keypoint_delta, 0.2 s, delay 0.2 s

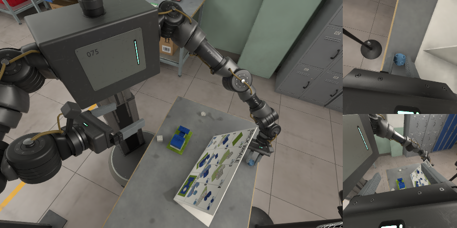R -116 386 266, 63 31 71, 77 -22 -60, 110. L 455 891 318, -23 82 -53, -92 0 40, 30. Base. Camera 1715, 2 82 57, 100 -3 0

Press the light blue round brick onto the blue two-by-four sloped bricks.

R500500500 L500494501527500487472500511 B500500500
